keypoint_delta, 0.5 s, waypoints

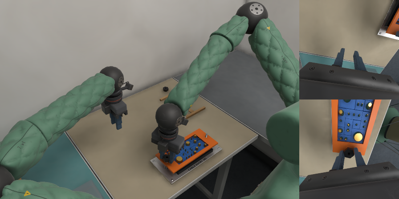R 56 780 649, 0 100 0, 84 0 -54, 30. L -140 700 755, 0 100 0, 60 0 -80, 29. Camera 1653, -1 61 79, 100 1 0

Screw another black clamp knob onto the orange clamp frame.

R499482504489500509515500491 L500500500501500500501500500
